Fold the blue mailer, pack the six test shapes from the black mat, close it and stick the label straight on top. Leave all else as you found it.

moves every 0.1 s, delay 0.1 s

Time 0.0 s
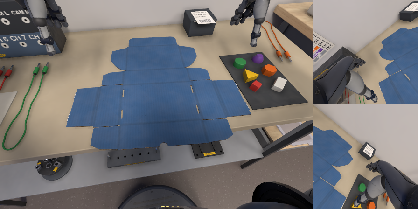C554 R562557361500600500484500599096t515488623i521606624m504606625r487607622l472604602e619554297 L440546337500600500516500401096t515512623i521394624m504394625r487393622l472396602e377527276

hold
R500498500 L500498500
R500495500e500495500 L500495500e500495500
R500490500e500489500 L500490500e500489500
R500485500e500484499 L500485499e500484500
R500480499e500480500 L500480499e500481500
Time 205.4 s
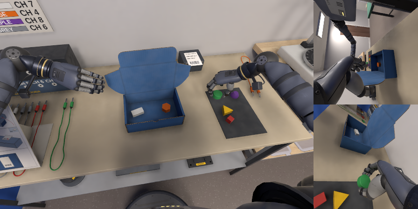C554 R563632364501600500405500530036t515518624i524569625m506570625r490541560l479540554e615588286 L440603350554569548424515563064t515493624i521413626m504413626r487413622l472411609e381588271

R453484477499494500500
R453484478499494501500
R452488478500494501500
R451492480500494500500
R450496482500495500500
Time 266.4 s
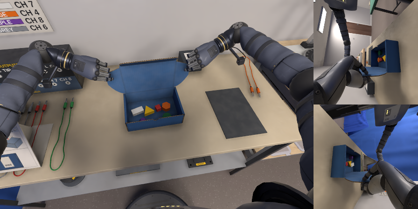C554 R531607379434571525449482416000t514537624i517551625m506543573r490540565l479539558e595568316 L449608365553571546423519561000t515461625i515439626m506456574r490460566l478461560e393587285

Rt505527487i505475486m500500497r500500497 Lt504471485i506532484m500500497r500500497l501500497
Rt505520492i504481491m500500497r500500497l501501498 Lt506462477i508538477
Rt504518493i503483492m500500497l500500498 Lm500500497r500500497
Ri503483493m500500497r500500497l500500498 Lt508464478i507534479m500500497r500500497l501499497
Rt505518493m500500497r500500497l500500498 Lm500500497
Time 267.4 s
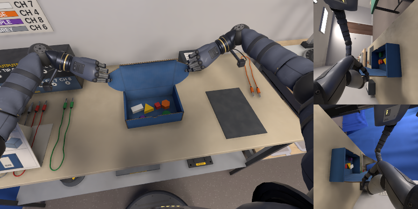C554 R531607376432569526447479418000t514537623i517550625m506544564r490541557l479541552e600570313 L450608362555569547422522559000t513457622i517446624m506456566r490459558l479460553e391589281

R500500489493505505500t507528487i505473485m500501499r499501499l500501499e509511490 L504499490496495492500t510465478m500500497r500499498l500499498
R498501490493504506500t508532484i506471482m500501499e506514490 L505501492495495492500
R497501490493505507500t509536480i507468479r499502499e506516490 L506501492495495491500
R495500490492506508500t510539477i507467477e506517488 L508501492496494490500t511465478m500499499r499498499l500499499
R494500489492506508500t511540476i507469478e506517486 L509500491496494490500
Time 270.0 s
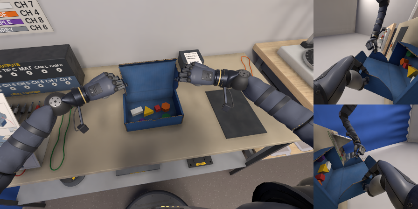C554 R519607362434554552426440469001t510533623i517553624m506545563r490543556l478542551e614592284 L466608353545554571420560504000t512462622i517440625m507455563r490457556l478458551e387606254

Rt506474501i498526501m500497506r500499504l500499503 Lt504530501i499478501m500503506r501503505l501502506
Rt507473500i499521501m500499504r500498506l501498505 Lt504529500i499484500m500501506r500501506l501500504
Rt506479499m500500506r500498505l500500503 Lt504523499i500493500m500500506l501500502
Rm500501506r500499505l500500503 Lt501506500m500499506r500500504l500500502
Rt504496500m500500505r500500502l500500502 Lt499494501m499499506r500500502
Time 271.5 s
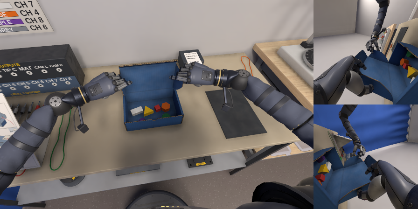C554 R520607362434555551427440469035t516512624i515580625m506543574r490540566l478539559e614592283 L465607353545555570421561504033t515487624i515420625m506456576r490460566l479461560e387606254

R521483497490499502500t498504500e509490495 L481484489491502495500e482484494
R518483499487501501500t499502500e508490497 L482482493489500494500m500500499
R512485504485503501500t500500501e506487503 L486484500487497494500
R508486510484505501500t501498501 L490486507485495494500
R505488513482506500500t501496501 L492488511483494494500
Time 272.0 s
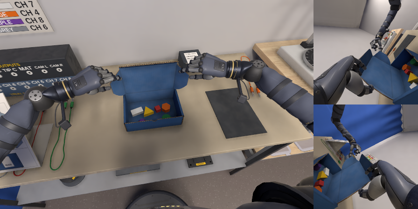C554 R528599363433564538428432487032t514515624i515580625m506543574r490540566l478539559e619585284 L457599351550564558428568487034t515487624i515420625m507456575r490460566l479461560e378597254

R503490513482506500500t501499500 L493489512483494494500
R501492512482506500500 L494492511484494493500
R499496512482506501500 L495496511484494493500
R499500513482505502500 L497500512483494493500
R497502514482505502500 L498502514484495492500
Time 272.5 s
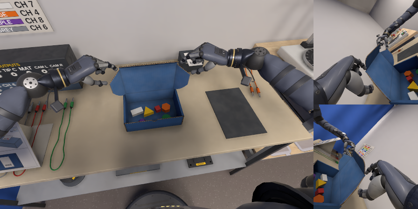C554 R529596369435574520429432519033t515514625i515580625m506543574r490540566l478539559e617580290 L455596357553574542440568458034t515487624i515420625m507456575r490460566l479461560e376589260

R497503514482506501500 L498503514484495492500
R497503513483506501500e494493513 L498504513484495492500
R497504513483505502500e493494513 L498504513484495492500
R497504512483505502500 L499504512484495493500
R496507509486504501500 L501507510487495494500
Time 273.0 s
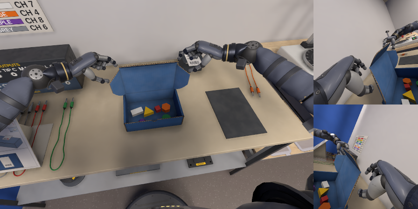C554 R527598376434575501434442547033t515514625i515580625m506543574r490540566l478539559e613577297 L454599363562575524455559433034t515487624i515420625m507456575r490460566l479461560e378586267

R493513504491503501500 L506512506492497496500
R493513500495502501500 L507512502496498498500
R496507499498501500500 L503507500498499499500
Le499497501
L500500500
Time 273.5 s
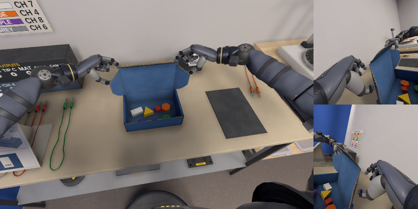C554 R524603377433575496436446555033t515514625i515580625m506543574r490540566l478539559e611579299 L456603365565574519460554426034t515487624i515420625m507456575r490460566l479461560e379587268

hold
hold
hold
R506498495497503501500 L498498495498500499500
R509497490495506502500 L498497491496500497500
R500498486495506503500 L504498492496499496500
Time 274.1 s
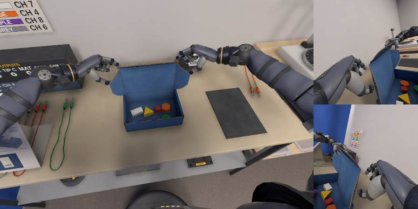C554 R526602375433574496438447558033t515514625i515580625m506543574r490540566l478539559e614578295 L456603364565574518460553425034t515487624i515420625m507456575r490460566l479461560e378586267

R489500486496504503500 L511500495497498496500
R486502491494504504500 L512502499495497495500
R487503495492504504500t501500500 L512502500494496493500
R488503493495503503500 L513503497496497495500
R489503489498501502500 L513504493
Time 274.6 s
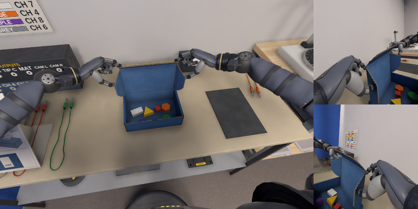C554 R521603370428569494447450569034t514513624i515580625m506543574r490540566l478539559e616578293 L461603362571568515469550419034t514487624i515420625m507456575r490460566l479461560e378587267

R491507486496502503500 L512507489498498497500
R493511485494503504500t502501500 L511511488495497494500t502499501
R497515484492502506500 L508516486494497492500
R500518485492501508500t503501500 L504518485495499490500
R501519486494498507500 L503519486496503492500t502499500
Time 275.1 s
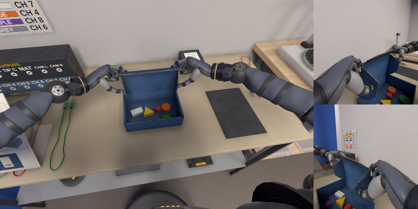C554 R518608362422562490453454575034t514513624i515581625m506543574r490540566l478539559e617583289 L467608355577562513477547414034t515487625i515419625m507456575r490460566l479461560e379592262

R500518487496494505500e494521491 L504518488497506495500t502499500
R500512492e494515495 L502511493499504497500
Ri500498500e497506498 Lt500498500
L500501500t499493499i500507500m500500498r500500499l500500499
Rt499502500 Li500508500m500500497r500500497l500500498
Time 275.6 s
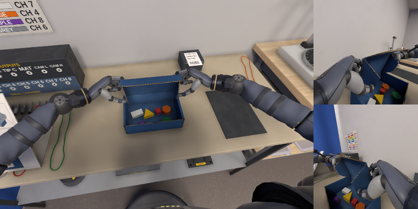C554 R518614358420557483452455575035t516513624i515582625m506543574r490540566l478539559e615589286 L468614351582556507476546414034t516487625i515418625m507456575r490460566l479461560e382598259

R499500499t499507500i500493500m500500499r500500499l501500499 L501501499t499493499m500500497l500500497
R500500494t499508499m500500497r500500497l501501498 L501501495500501500500t501494499i501508499m500500497r500500497
R501502488i501492499l501500497 L502502491500503500500i501508499m500500497r500500497l501499497
R501508486500497501500t501507499i501492499m500500497r500500497e499511490 L502508489500507500500t501495500m500500497r500500497
R500515487502492501500m500500497r500500497l500500498 L503515489502510500500t500498500i500504500m500500497
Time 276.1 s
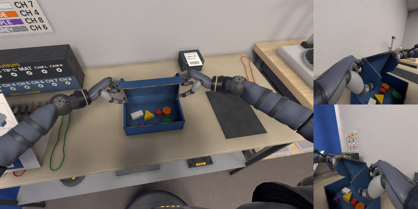C554 R518614354420557483452454575028t515518624i515579625m506543571r490540564l479539557e616590283 L468615349582557504473546415027t515482624i515423625m507456570r490460562l479460556e383600258

R501519489507489502500t501504500i500495500m500500497l500500498 L502519489507510500500t500499500i500502500r500499498l500499499
R502519490512490503500t501502500i500497500m500500497r500501498l500501498 L501518489512510500500t500501500i500501500m499500500r500499500
R504516490513492503500i500499500m500500499 L498515490514508500500i500501500m500500502l500500501
R506512492512494503500t500500501r500501500l500501500 L496512492513506499500i500501500r500500502l500501502
R504508496507497502500t501499500i500499500m500500502l500500501 L497507495508503499500i500501500m500500502
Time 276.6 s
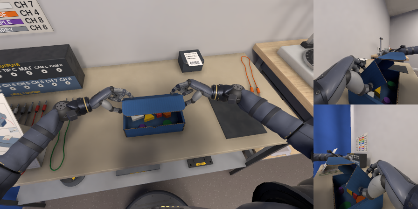C554 R520623349420557479443441557026t516519624i515578625m506544568r490541561l479540555e611599280 L468623343583556500460559430028t515483624i515422625m506456569r490459561l479460555e390610253

Rr500500502l500499502 Lt500501500m500500502r500500502l500501502
Rt500499500i500499500m500500503 Lm500500502r500500502
Rr500500502l501499502 Li500501500m500500502
R501499500
R509491500i500499500m500500499r500500499l500501500e503499496 Ll501500501
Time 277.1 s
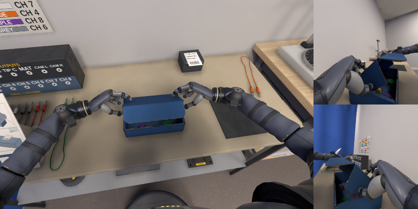C554 R521624348420557480443438554028t516518624i515578625m506543571r490541563l479539557e611600279 L467625342583556501459563434029t515484624i515421625m506456572r490459564l478461557e391610253

R517481501i500501500l500500499e506498492 Lr500500501
R518472498t501495500i500505500m500500499r500500499 Lm500500501
R513467495t500493500i500506500m500500502r500500502l500500501
R505465492500501498500m500500503l500500502
R497467489500503495500t499496500m500500503
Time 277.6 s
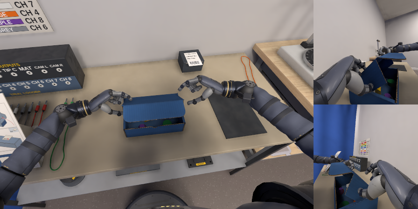C554 R527613347420557481443438554033t516514624i515582625m506543570r490540562l478539556e615596276 L467624342583556501459563434030t515484624i515421625m506456573r490459565l479461558e391610253

R491475487500506491500m500500502r500500502l501500502
R487483486499508487500
R484488486499509485500m500500501
R483489487500510485500
R485491489500509487500
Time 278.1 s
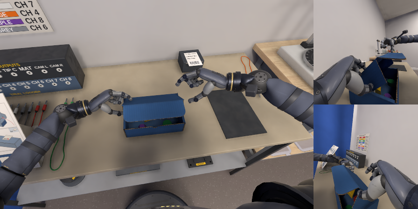C554 R522601340433574490438452562038t515510624i515583625m506543574r490540566l479539559e627573277 L467624342583556501459563434030t515484624i515421625m506456573r490459565l479461558e391610253

R487492490500508489500
R487493490500508489500
R485494489500508487500
R481495490500510485500
R477497492500511484500
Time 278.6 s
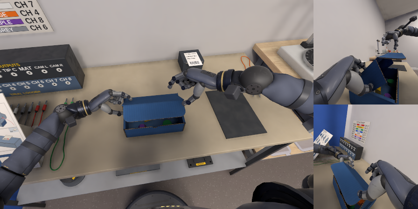C554 R514598334452588499438467571038t515510624i515583625m506543574r490540566l479539559e624571285 L467624342583556501459563434030t515484624i515420625m506456573r490459565l479461558e391610253

R473499494500511484500
R470503495500511484500e450523551
R468505495500511484500e440518553 Le497497502
R466506494500511484500e432512550
R468506494500510485500e434501543
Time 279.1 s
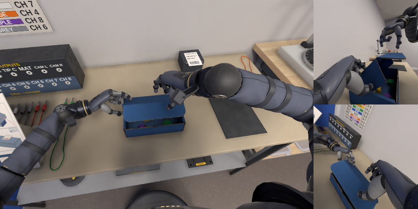C554 R500599331480598506448484584038t515510624i515583625m506543574r490540566l479539559e596582311 L467624342583556501459563434030t515484624i515420625m506456573r490459565l479461558e390609253

R481503496500506490500e458494526
hold
R502501500500500499500
hold
R500500500
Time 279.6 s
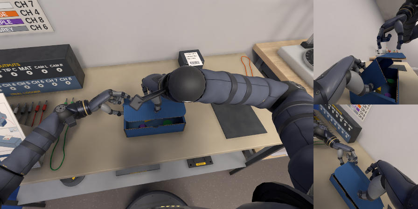C554 R493600330492599507453490587038t515510624i515583625m506543574r490540566l479539559e585581317 L467624342583556501459563434030t515484624i515420625m506456573r490459565l479461558e390609253

R499501500t500504500i500496500
R500505499497500498500t500506500i500493500 Li500501500
R502510499494500497500t501511499i501489499m500500499r500500499l500500499 Lt500501500i500499500
R502511500495500498500t500502500i500498500m500500501r500500501l500500501 Lt500502500i500498500
R502511500496500498500t500503500i500496500 Lt500503500i500497500
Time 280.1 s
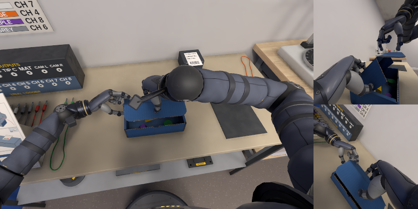C554 R494603329495600502452496588027t515518624i516575625m506543574r490541565l479539559e585582317 L467624342583556501459563434031t515484624i515419625m506456573r490459565l479461558e390609253

R501510500t500502500i500497500m500500501r500500501l500500501
R500509500t501519497i502479496m500500497r500500498l500500498 L499499500t500502500
R501506500t501513498i501487498r500500497 L492491503500501501500i500501500
Rt500506499i500494499m500500497 L485483506501502503500t500501500i500501500
Rt499496501i499503501m500500498r500500498l500500498 L488483508504503506500t500501500m500500501r500500501l500500501
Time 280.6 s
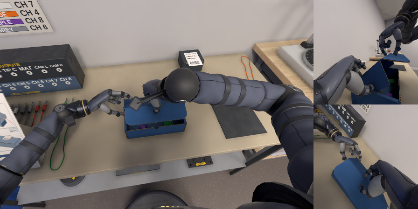C554 R494607329496600500452499588007t516530622i517562623m506543572r490540564l479539558e585583316 L465622343582557501457562434035t515487624i515417625m506456573r490459565l479461558e388607255

L495488508506505509500
Rt499490502i499509502m500500502r500500502l500500502 L501493509508506512500t500501500
Rt499490501r500500502l500500502 L505496510509507514500
Rt499490501 L506497508507506512500
Rt500493501m500500502r500500501l501500501 L503498504504503506500
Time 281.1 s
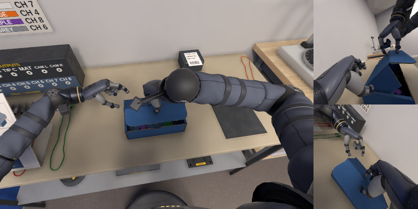C554 R494607329496600499452499588022t515521624i515572626m506543573r490540565l478539559e585583316 L464618347569572501439560448036t515488624i515418625m506456574r490459565l479461559e387601264

Rr500500501 Lr500501501
L499500499500500500500
Rt501500500
R500500500t501502500
Rt501503500
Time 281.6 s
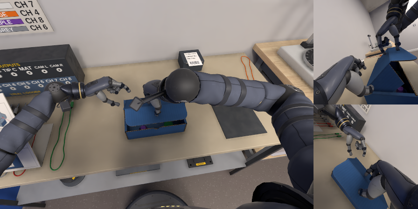C554 R494607329496600499452499588027t515516625i515573626m507543574r490540566l479539560e585583316 L464618348567574501436559450036t515488624i515418625m506456574r490460566l479461559e387600264

Rt501504500 L502499502502502504500
R500500501 L504498506506505509500
Rt500504499 L506496508508506512500
R500501502t500504499 L507497508508506513500
L507496509508507513500
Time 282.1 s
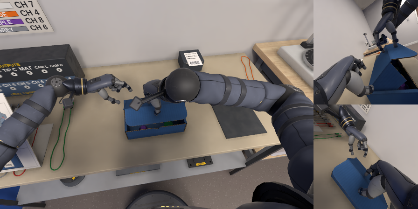C554 R494607330496600499452499588024t516519625i515573626m507543574r490540566l479539560e585583316 L465617350556583504425553460036t515488624i515418625m506456574r490460566l479461559e387596271

L507497509508508514500
Rt500502500 L507497509509508515500
L507497509509507515500
Rt500502500 L507497509509507514500
L507497509509508514500
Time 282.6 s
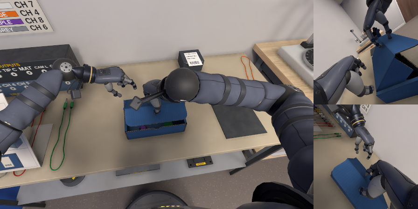C554 R494607330496600499452499588023t515520624i515573626m507543574r490540566l479539560e585583316 L468616356533594512409535479036t515488624i515418625m506456574r490460566l479461559e391589281

L507498509509508514500
L508500509509507514500
L514506510507506511500
L519513512505504508500
L524521513503502505500
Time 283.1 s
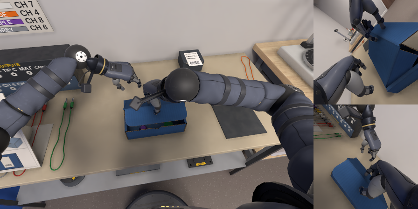C554 R494607330496600500452499588022t515521624i515573626m507543574r490540566l479539560e585583316 L473617362513596523401515495036t515488624i515418625m506456574r490460566l479461559e398585291

L528527513e525506513
L526529509501500500500
Rt499501500 L521526505
R500502499504500503500 L514519500
R501504498510499506500 L506511499
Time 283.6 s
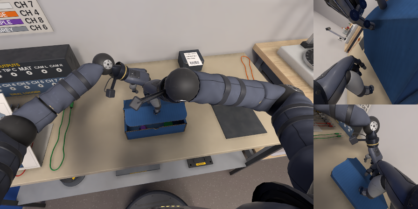C554 R494607330496600500452498588022t515521624i515573626m507543574r490540566l479539560e586584315 L486631366510596525401512497036t515488624i515418625m506456574r490460566l479461559e409590294

R502506497513499507500t500501500 L502507498
R502506497514499507500 L503506497
R502506498514499507500 L503506498
R502507498514499508500 L502507498
R502507499513499508500t500501500 L501505499
